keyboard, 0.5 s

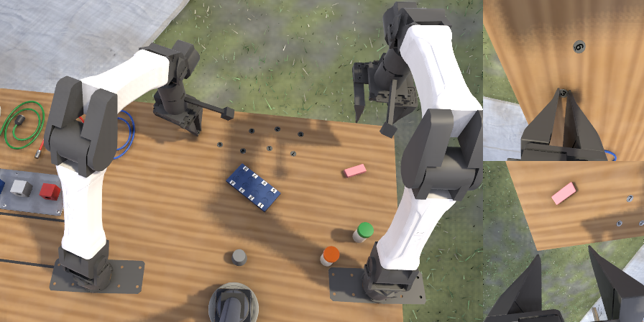R 285 741 459, -2 100 6, -100 -2 7, 75. L -125 856 501, 1 100 1, -44 1 -90, 14. Camera 868, -1 90 44, 100 2 0

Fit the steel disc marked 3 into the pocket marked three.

L> a1 r5 s4 k1 x1
